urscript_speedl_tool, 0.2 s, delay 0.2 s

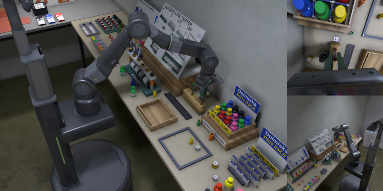R 306 958 1111, 0 100 0, -75 0 -66, 12. Base. Camera 1088, 0 65 76, 100 1 0

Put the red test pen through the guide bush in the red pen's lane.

speedl(in_tool([-0.003, 0.000, -0.002, -0.01, -0.02, 0.00]), a=5)
rq_move(242)
set_base([0.000, 0.000, 0.00])
